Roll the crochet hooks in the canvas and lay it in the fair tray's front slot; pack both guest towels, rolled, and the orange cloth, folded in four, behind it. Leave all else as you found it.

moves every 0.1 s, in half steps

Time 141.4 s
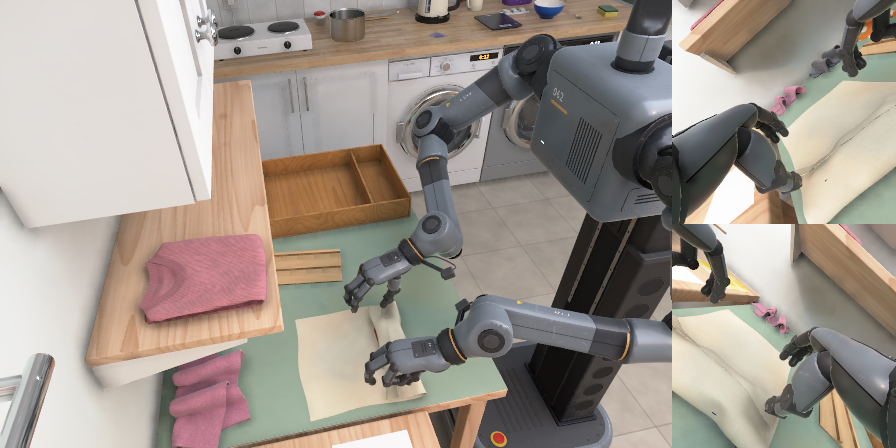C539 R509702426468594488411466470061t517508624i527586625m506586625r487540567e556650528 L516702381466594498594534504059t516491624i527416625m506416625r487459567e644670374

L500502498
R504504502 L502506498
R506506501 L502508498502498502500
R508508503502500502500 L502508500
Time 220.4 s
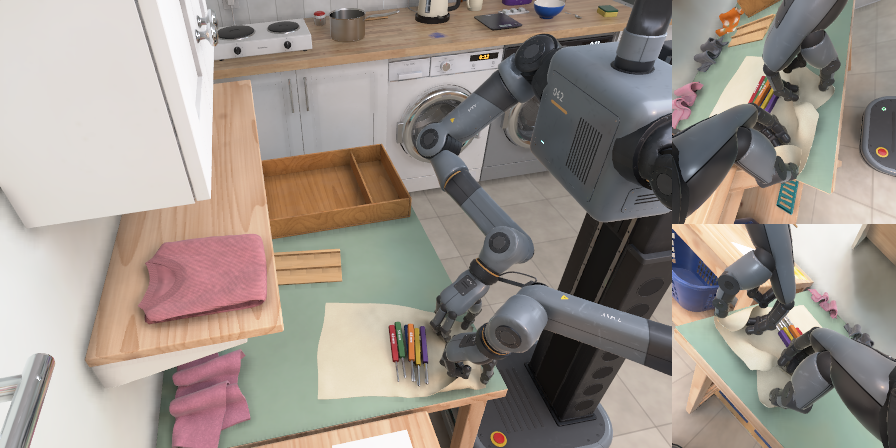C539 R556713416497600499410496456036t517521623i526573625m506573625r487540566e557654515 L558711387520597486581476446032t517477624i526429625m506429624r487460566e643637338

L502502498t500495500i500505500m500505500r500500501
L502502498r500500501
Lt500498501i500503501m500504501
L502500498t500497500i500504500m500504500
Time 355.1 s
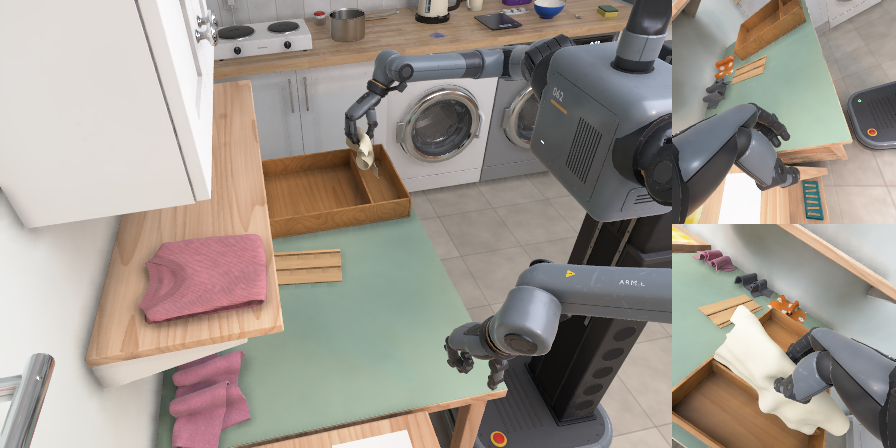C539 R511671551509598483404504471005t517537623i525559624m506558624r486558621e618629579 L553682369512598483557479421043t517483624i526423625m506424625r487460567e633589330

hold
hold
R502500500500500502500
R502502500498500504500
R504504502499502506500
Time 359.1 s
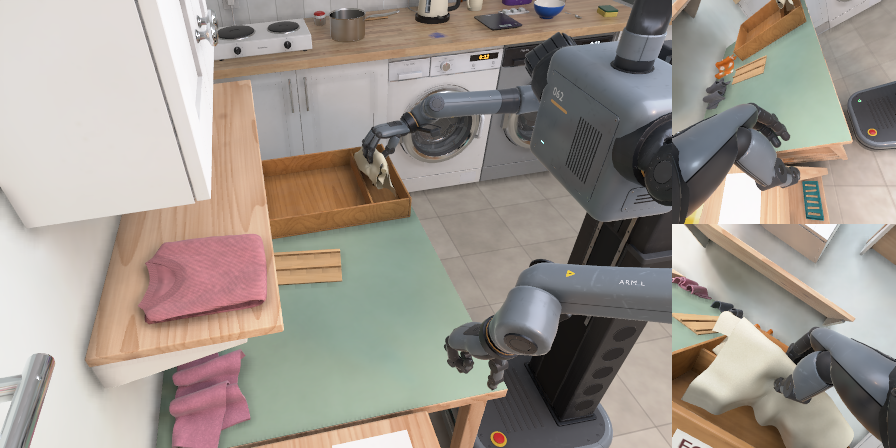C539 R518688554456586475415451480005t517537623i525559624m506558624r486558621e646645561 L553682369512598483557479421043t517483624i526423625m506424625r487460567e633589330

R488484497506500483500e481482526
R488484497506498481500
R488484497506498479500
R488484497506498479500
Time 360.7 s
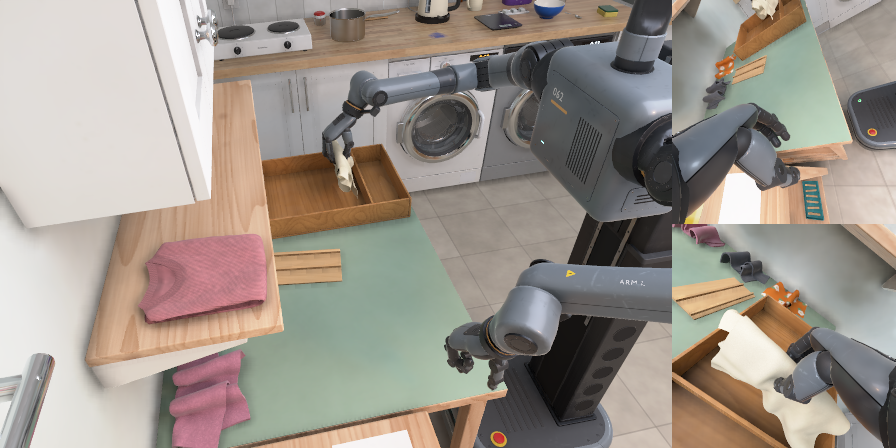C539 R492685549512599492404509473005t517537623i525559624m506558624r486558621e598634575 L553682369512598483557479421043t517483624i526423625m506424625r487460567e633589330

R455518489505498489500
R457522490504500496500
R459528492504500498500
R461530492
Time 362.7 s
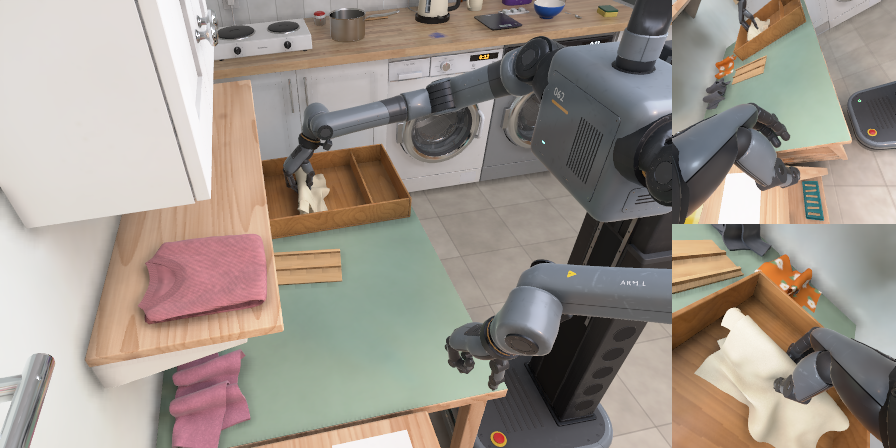C539 R465705543521598502406521473004t517537623i525558624m506558624r486558621e565641554 L553682369512598483557479421043t517483624i526423625m506424625r487460567e633589330

hold
hold
hold
hold
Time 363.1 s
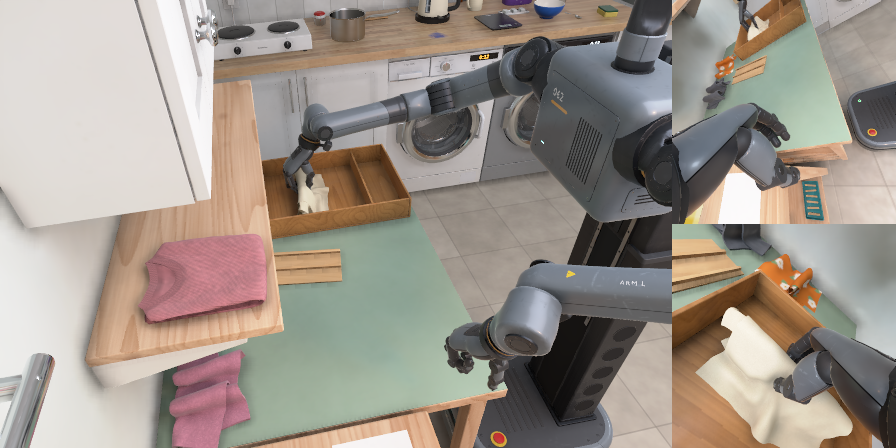C539 R465705543521598502406520473004t517537623i524558624m506558624r486557620e565641554 L553682369512598483557479421043t517483624i526423625m506424625r487460567e633589330

hold
hold
hold
Rt501514495i499493498m500496499r500499500
R500500502t501513496m500497499
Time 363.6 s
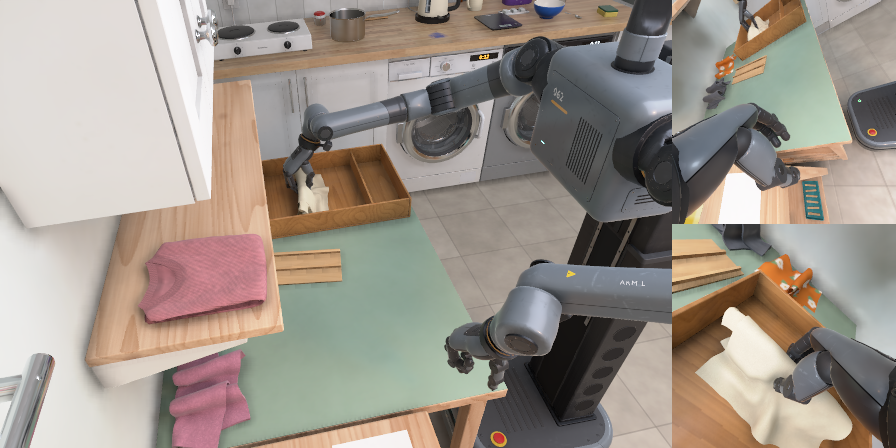C539 R465705543521598502406520473004t517537623i524558624m506558624r486558621e566641554 L553682369512598483557479421043t517483624i526423625m506424625r487460567e633589330

R500498500t501509497i500496498m500498499r500500499
R500496500t500501500i500501500m500502501r500503500
R500494500t500493501i501506501m500506501r499507500
R498494500t499494501i500504501m500504501r500504500
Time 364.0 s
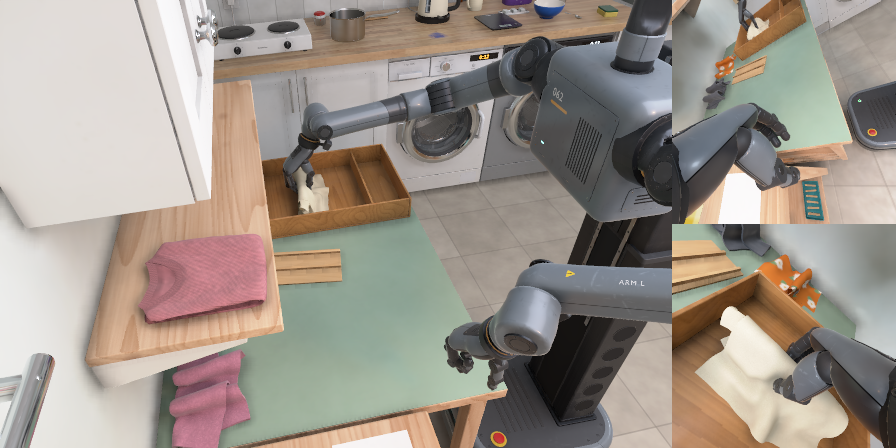C539 R465705544521598502406521473011t517534623i525562625m506562625r486563621e566641555 L553682369512598483557479421043t517483624i526423625m506424625r487460567e633589330

R498494500t500488500i501509500m500508500r499507500
R500494500t500497500i500502500m500502500r500501500
R500496500t500494500i500505500m500506500r500505500
R500498500t500498500i500502500m500502500r500502500
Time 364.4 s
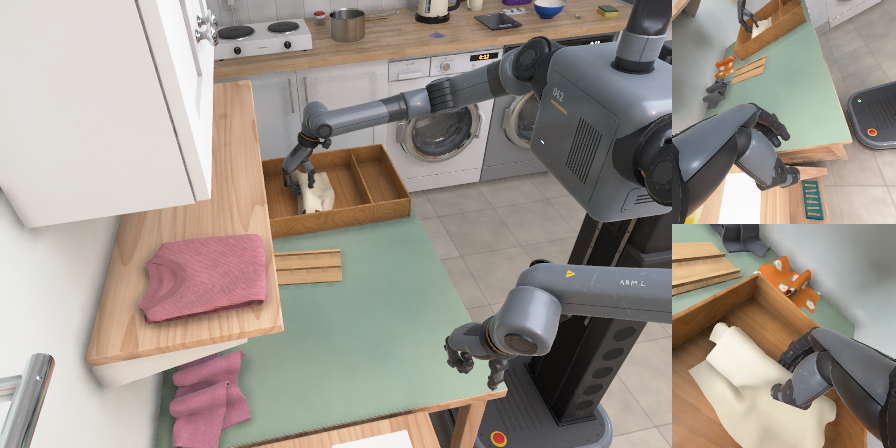C539 R464704544521598502406521473024t517526624i525567625m506567625r486567621e565641555 L553682369512598483557479421043t517483624i526423625m506424625r487460567e633589330

Rt500493500i501507500m500507500r499508500
R500498500t500494500m500506500
hold
Ri500502500
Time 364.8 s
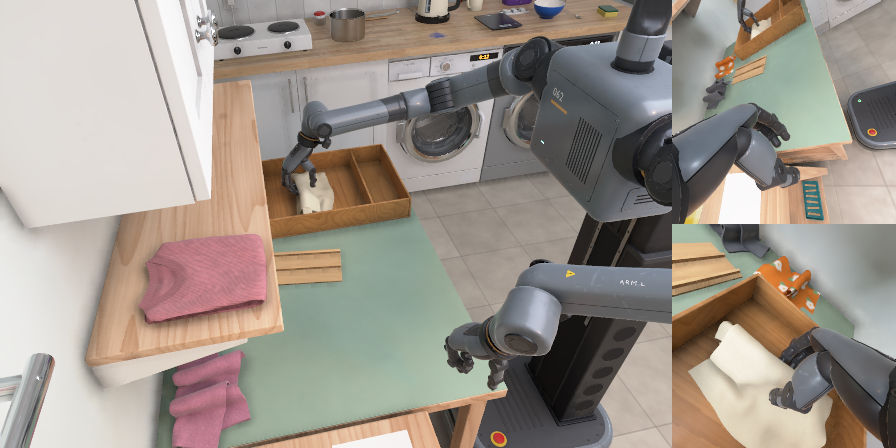C539 R464703544521598502406521473036t517520624i526573625m506574625r485574621e565640555 L553682369512598483557479421043t517483624i526423625m506424625r487460567e633589330

R500500500
Rt500498500i500502500m500501500r500501500
Rt500497500i500503500m500503500r500503500
Rt500497500
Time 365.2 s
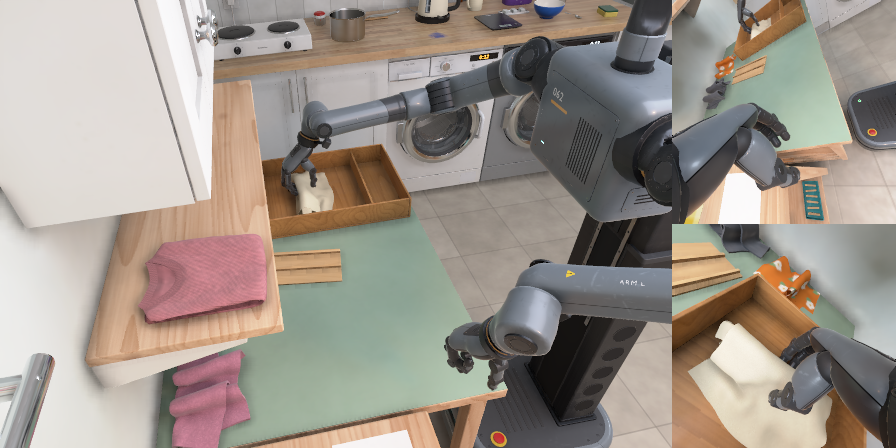C539 R464703544521598502406521473041t517518624i526576625m506576625r485576621e565640555 L553682369512598483557479421043t517483624i526423625m506424625r487460567e633589330

hold
Rt500498500i500502500m500502500r500502500
Rt500496500i500503500m500503500r500503500
Rt500497500
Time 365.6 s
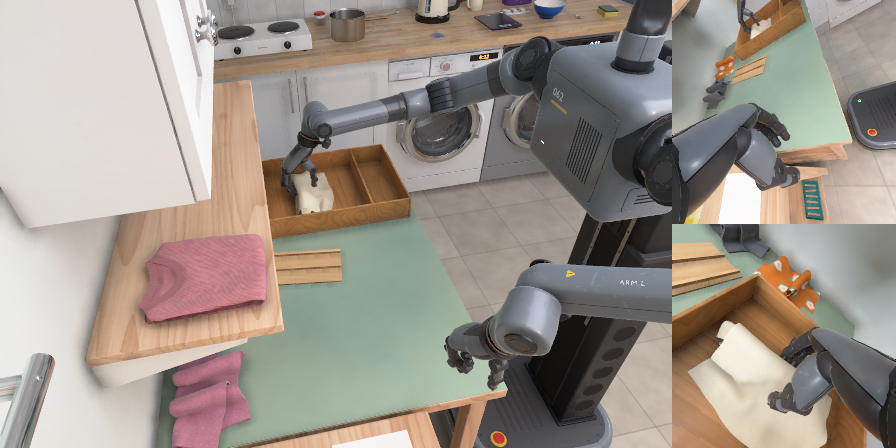C539 R464703543521598502406521473047t517515624i526579625m506579625r485579621e565640555 L553682369512598483557479421043t517483624i526423625m506424625r487460567e633589330

hold
Rt500498500i500502500m500502500r500502500
Rt500496500i500504500m500503500r500503500
Rt500497500r500503500
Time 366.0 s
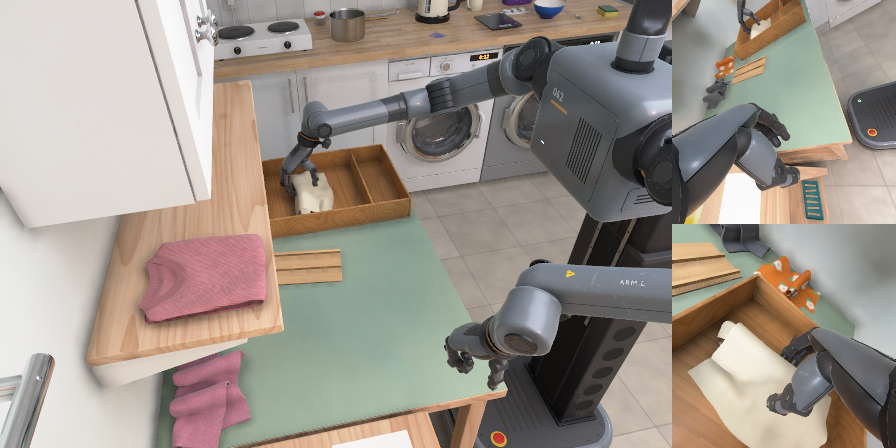C539 R464703543521598502406521473053t517512624i527582625m506582625r484582621e565640555 L553682369512598483557479421043t517483624i526423625m506424625r487460567e633589330

Ri500502500
hold
hold
hold
R500496500
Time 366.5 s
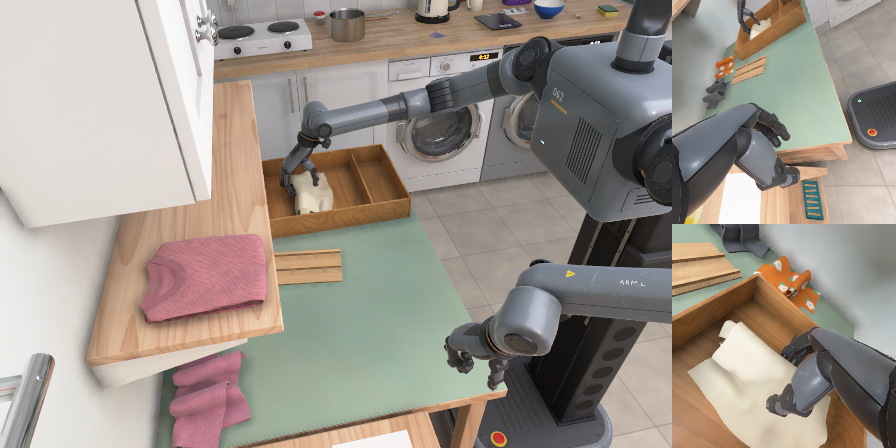C539 R464703543521598502406521473055t516511624i527583625m506583625r484583621e565640555 L553682369512598483557479421043t517483624i526423625m506424625r487460567e633589330

R500492500502502500500
R500488500502504500500
R502486500502504500500
R504482502502506500500
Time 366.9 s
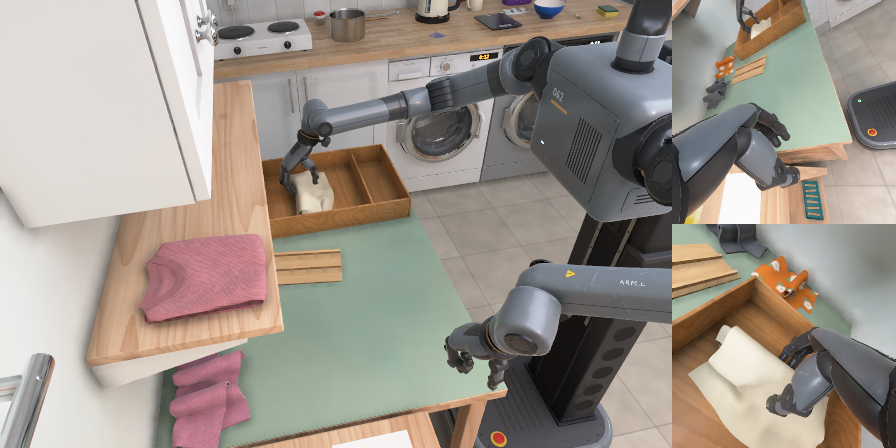C539 R464701543521598503405521476055t516511624i527583625m506583625r484583621e566640555 L553682369512598483557479421043t517483624i526423625m506424625r487460567e633589330

R504478502502506500500
R504476502500506500500
R506476501500508502500
R508478501502508502500
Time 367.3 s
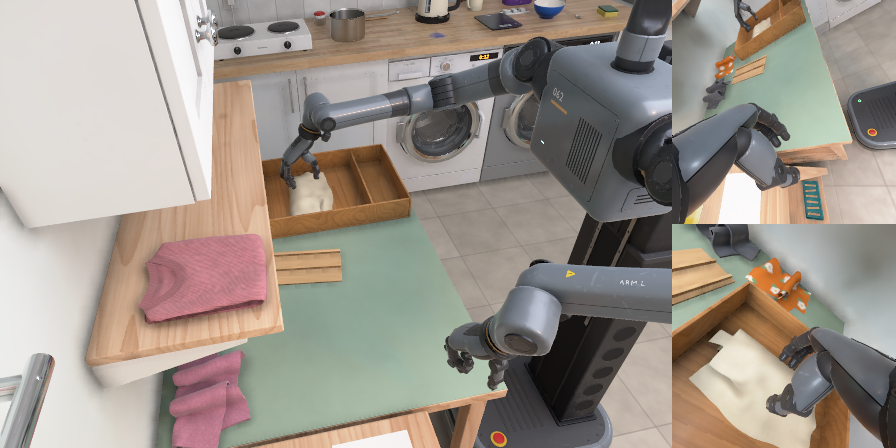C539 R465696544521598502404521481055t516511624i527583625m506583625r484583621e568639558 L553682369512598483557479421043t517483624i526423625m506424625r487460567e633589330

R510478501502506500500
R508480501502506500500
R506484501
R506488501500504500500
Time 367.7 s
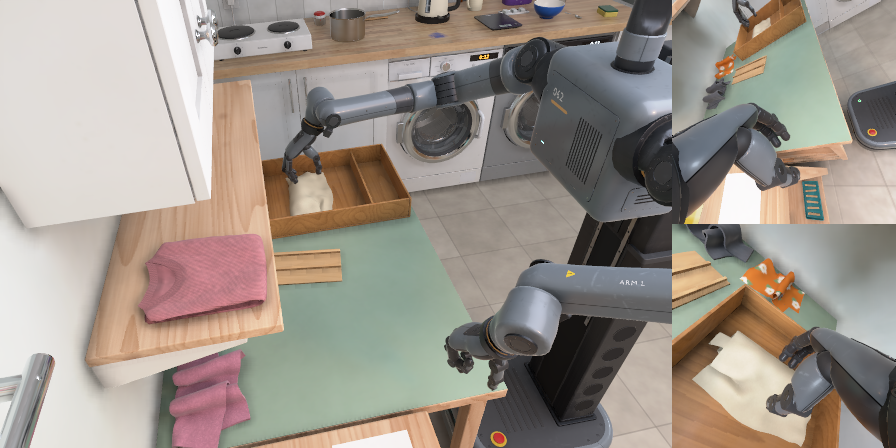C539 R467692544520598503403521485055t516511624i527583625m506583625r484583621e570638560 L553682369512598483557479421043t517483624i526423625m506424625r487460567e633589330

R504492502
hold
R502498500
hold
hold
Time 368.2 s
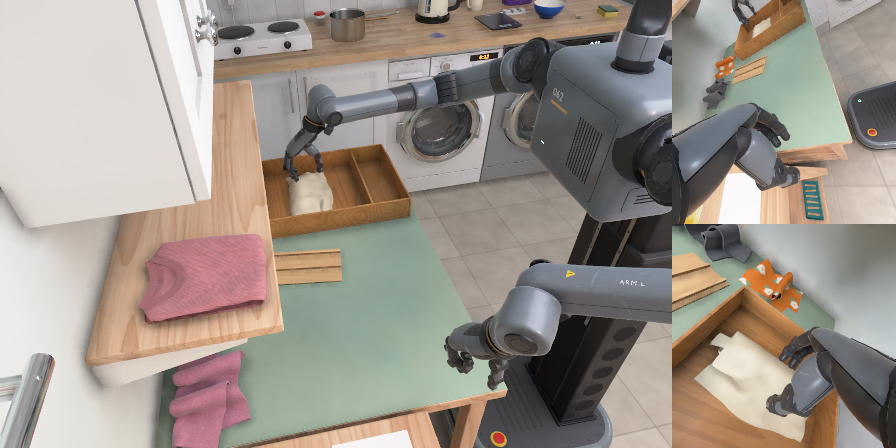C539 R468691544520598503403521486055t516511624i527583625m506583625r484583621e570638561 L553682369512598483557479421043t517483624i526423625m506424625r487460567e633589330

R504502500t500501500i500499500m500499500r500499500
R508504501t500502500i500497500m500497500r500497500
R512506501t500504500i500498500m500499500
R516508500502498500500t501509499i500496499m500497499r500496500
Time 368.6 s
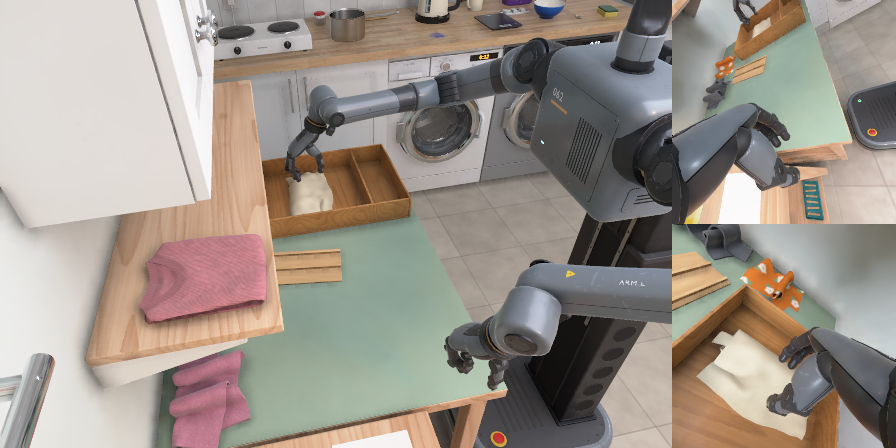C539 R470692544520598503403521486051t516513624i527581625m506581625r484581621e572639562 L553682369512598483557479421043t517483624i526423625m506424625r487460567e633589330

R520508500t500504500i500496500m500496500
R524512501500498498500t500504500m500497500r501494500
R528514501t500500501r500498500
R532516501500496500500t500503500i500495500m500495500r500495500
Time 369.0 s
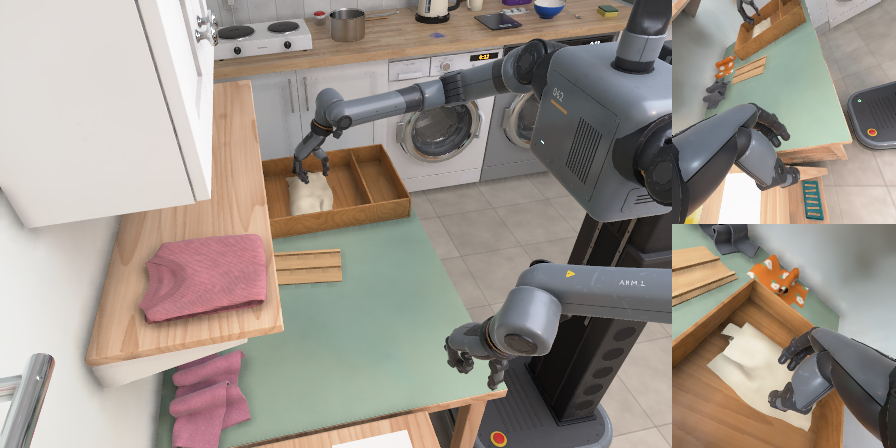C539 R475694544521598503403521485042t517518624i526577625m506578625r485576621e576639564 L553682369512598483557479421043t517483624i526423625m506424625r487460567e633589330

R532516501t500504500r500495500
R532516501500496500500t500504500i500495500m500495500
R528520501t500504500i500495500m500495500r500495500
R524524501t500504500i500495500m500495500r500496500
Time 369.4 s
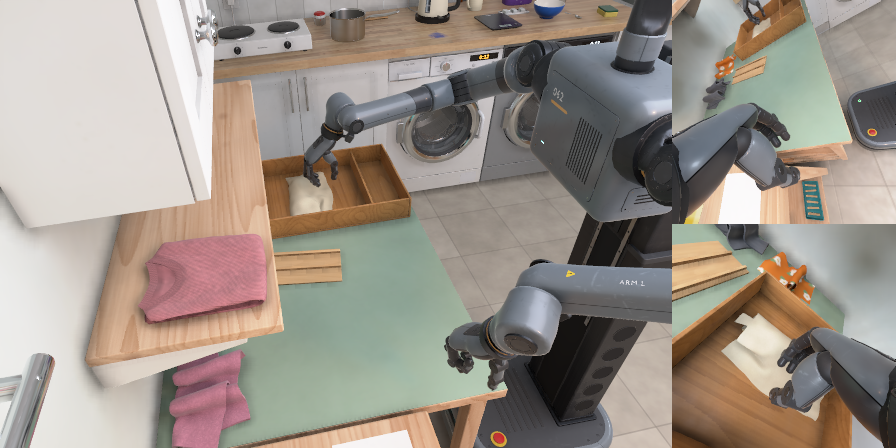C539 R482698544521598504404521482032t517522624i526571625m506571625r485570621e583640567 L553682369512598483557479421043t517483624i526423625m506424625r487460567e633589330

R518528502t500504500i500496500m500496500
R514532501t500505499i500497499m500498499
R510532501t500501500i500499500m500499500
R506528501t500504499i500497499m500498499
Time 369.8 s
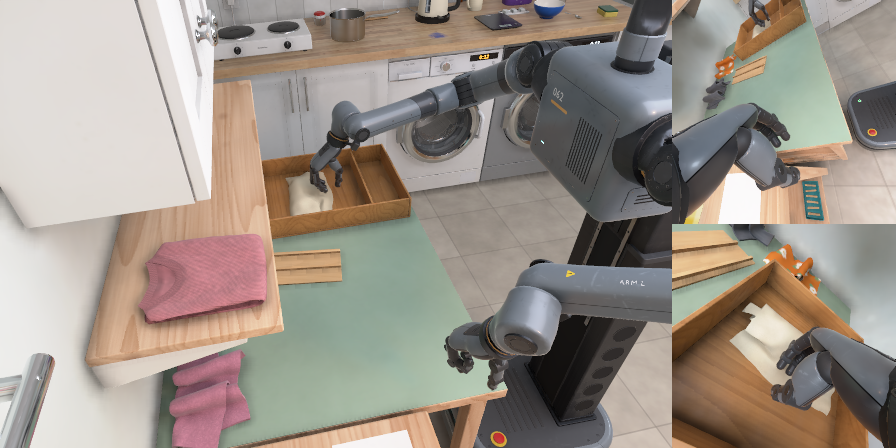C539 R485705545521598504404521482023t517527623i525567624m506567624r486567621e585642567 L553682369512598483557479421043t517483624i526423625m506424625r487460567e633589330

R504522502t501509498i500495499m500497499
R504518500t500499500i500501500m500500501e500500500
R504514500m500501501
R502510502
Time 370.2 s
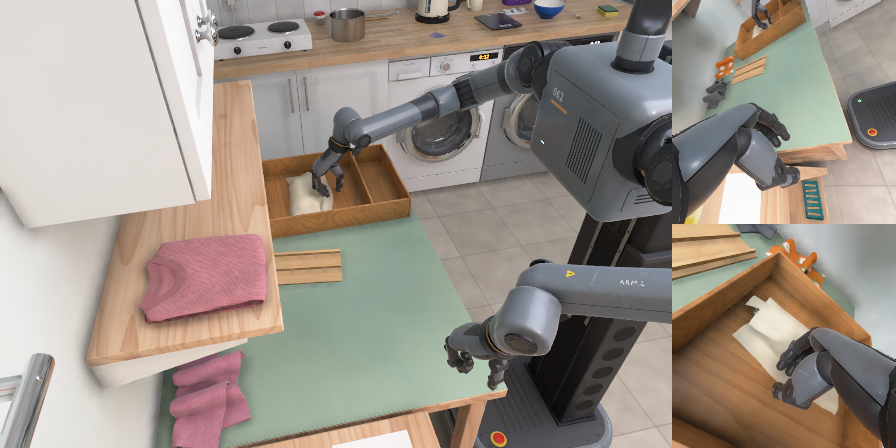C539 R486709545521598504404521482021t517529623i525566624m506567625r486567621e586643567 L553682369512598483557479421043t517483624i526423625m506424625r487460567e633589330

R502506500
hold
hold
hold
R500502500
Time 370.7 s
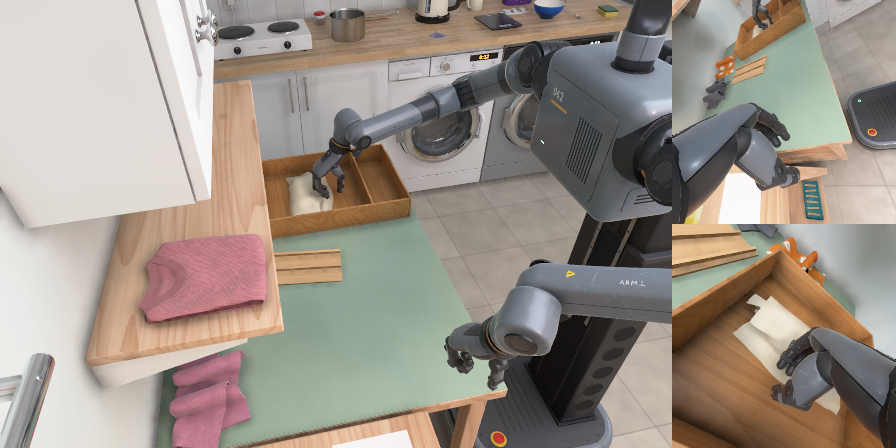C539 R486710545521598504404521482024t517527623i525567624m506567625r486567621e586643567 L553682369512598483557479421043t517483624i526423625m506424625r487460567e633589330

R500506500
R500506500
R500504500
hold
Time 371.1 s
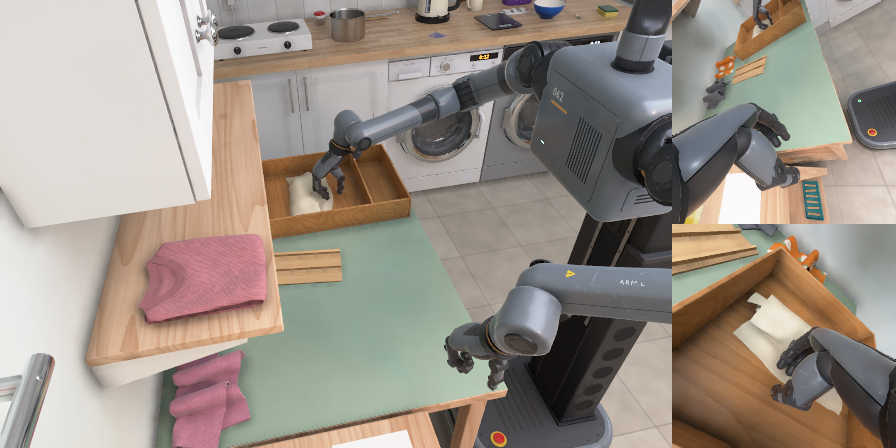C539 R486711545521598504404521482024t517527623i525567624m506567625r486567621e586644566 L553682369512598483557479421043t517483624i526423625m506424625r487460567e633589330

R500502500
R502502502500498500500
R504504502500498498500
R506504501
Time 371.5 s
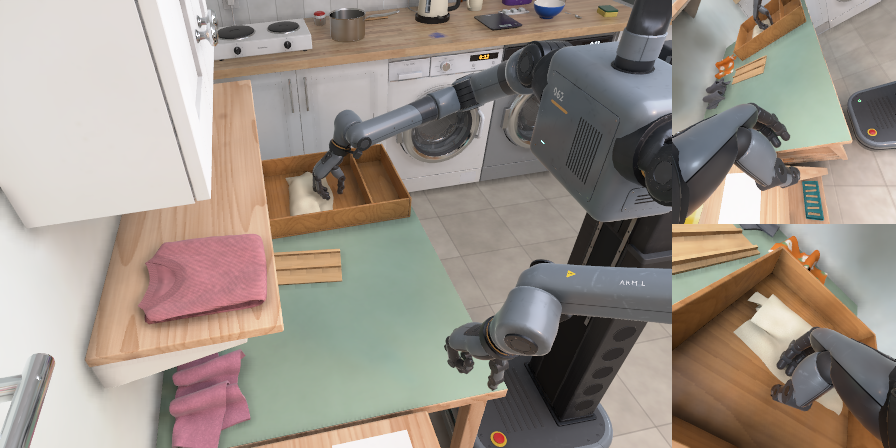C539 R486711545521598504404521482024t517527623i525567624m506567625r486567621e586644566 L553682369512598483557479421043t517483624i526423625m506424625r487460567e633589330

R508502501502500496500i500500501
R512502503501500494500
R514504503501500494500
R517504504501500492500
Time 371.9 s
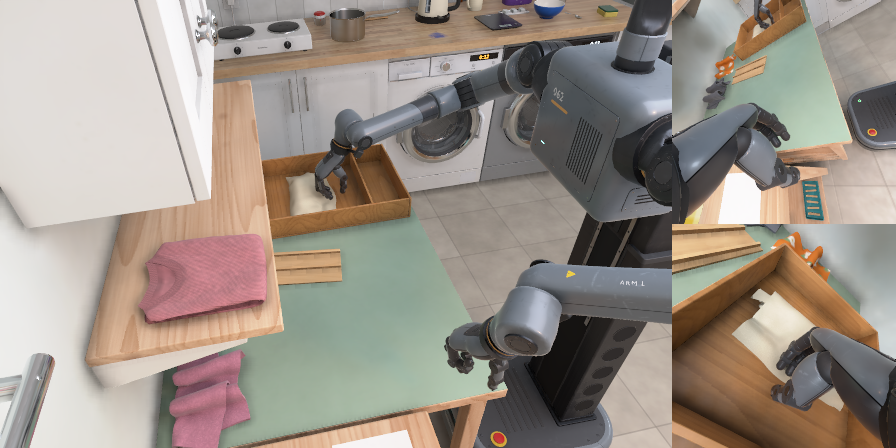C539 R489711545524597505405525482023t517526623i525566625m506567625r486567621e586643567 L553682369512598483557479421043t517483624i526423625m506424625r487460567e633589330

R521504504501500490500i500501500
R521504504503500490500i500502500
R521504504503500490500
R521504506501500490500
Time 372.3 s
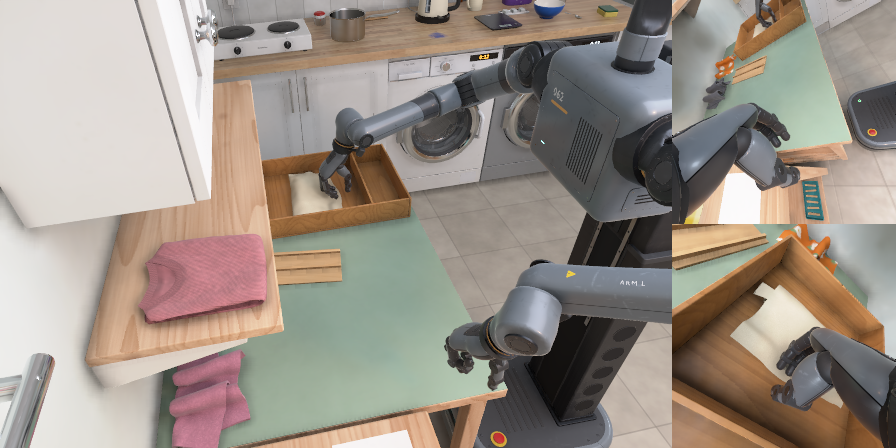C539 R493711546531595506407531482024t517526623i525567624m506567625r486567621e587642568 L553682369512598483557479421043t517483624i526423625m506424625r487460567e633589330

R523504506501500488500
R523504504503500488500
R521504504503500490500i500502501
R521504504503500490500
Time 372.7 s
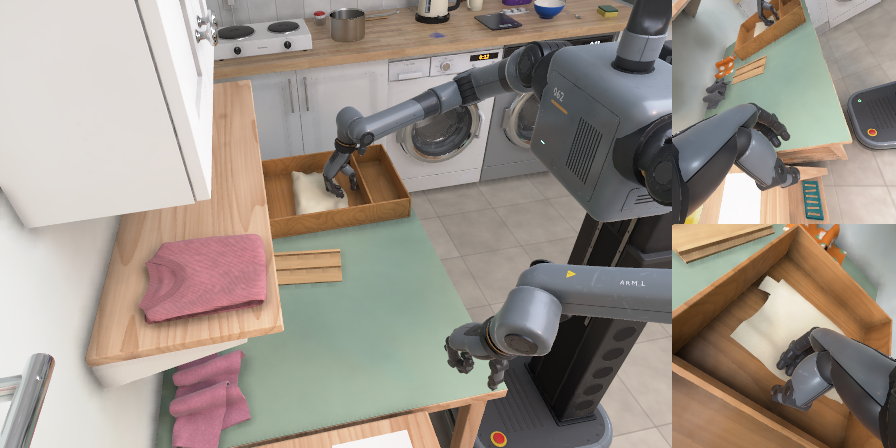C539 R497710547537592507409538482024t517526623i525567625m506567625r486567621e587641569 L553682369512598483557479421043t517483624i526423625m506424625r487460567e633589330

R519504504501500490500
R517504504501500492500
R515504505501500494500
R512504503501500494500
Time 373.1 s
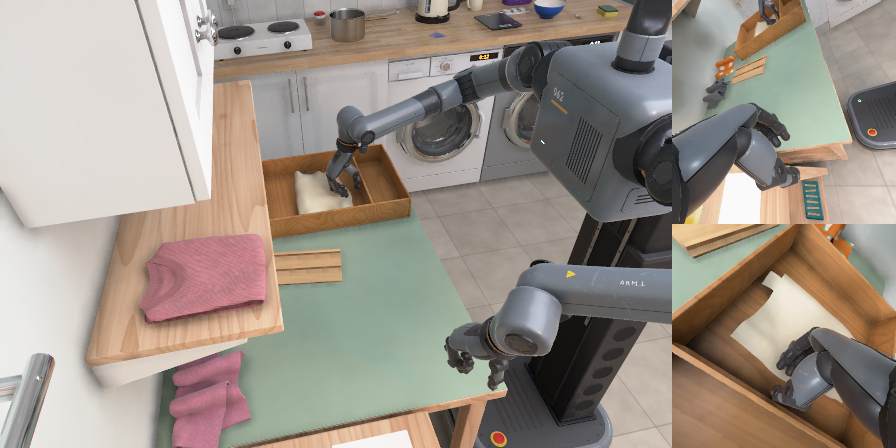C539 R500710548542591508411542483024t517526623i525567625m506567625r486567621e587640569 L553682369512598483557479421043t517483624i526423625m506424625r487460567e633589330

R508504501
R506504501
Ri500502500
hold
hold
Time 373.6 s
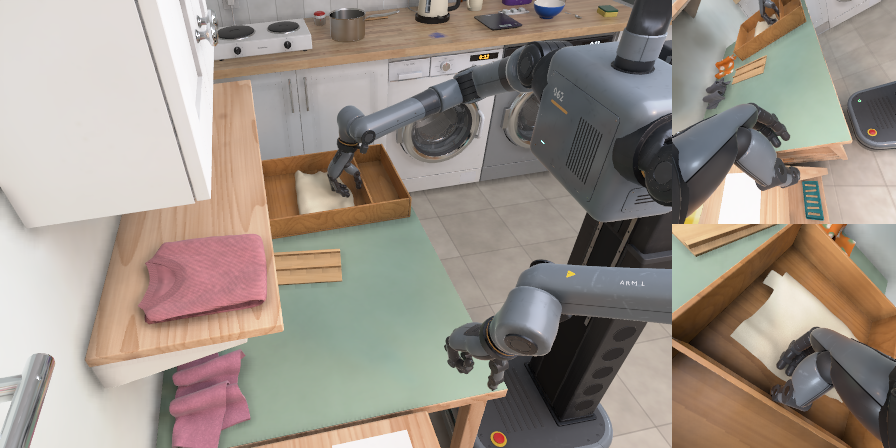C539 R501710548542590508412543483024t517526623i525567625m506567625r486567621e587640569 L553682369512598483557479421043t517483624i526423625m506424625r487460567e633589330

Ri500502500
R500500500500500500500i500503500m500501500
R500498500
R498492500500500502500m500501500r500501500
R496486498500500504500
